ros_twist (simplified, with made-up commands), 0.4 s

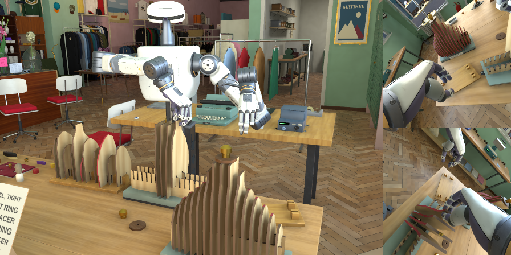R 518 208 327, -5 -13 -99, 2 99 -13, 1, tips 16 39 124, 21 56 123, 4 54 121, -10 40 67, -22 39 60. L 440 440 293, 0 0 -100, -98 -17 0, 23, tips 15 -28 124, 23 -66 126, 6 -66 125, -10 -40 66, -21 -39 59. Base. Camera 1703 600 637, -93 -27 -26, -28 96 -1

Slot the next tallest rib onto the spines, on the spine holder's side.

right_twist: {linear: {x: -0.001, y: -0.004, z: -0.014}, angular: {x: 0.00, y: 0.00, z: 0.01}}
right_gripper: {position: 0.000}
right_thumb: {thumb_x: 0.000, thumb_y: 0.000, thumb_z: 0.000}
right_index: {index_x: 0.000, index_y: 0.000, index_z: 0.000}
right_middle: {middle_x: 0.000, middle_y: 0.000, middle_z: 0.000}
right_ring: {ring_x: 0.000, ring_y: 0.000, ring_z: 0.000}
right_little: {little_x: 0.000, little_y: 0.000, little_z: 0.000}
left_twist: {linear: {x: 0.000, y: 0.000, z: 0.000}, angular: {x: 0.00, y: 0.00, z: 0.00}}
left_gripper: {position: 0.023}
left_thumb: {thumb_x: 0.000, thumb_y: 0.000, thumb_z: 0.000}
left_index: {index_x: 0.000, index_y: 0.000, index_z: 0.000}
left_middle: {middle_x: 0.000, middle_y: 0.000, middle_z: 0.000}
left_ring: {ring_x: 0.000, ring_y: 0.000, ring_z: 0.000}
left_little: {little_x: 0.000, little_y: 0.000, little_z: 0.000}
cmd_vel: {linear: {x: 0.000, y: 0.000}, angular: {z: 0.000}}
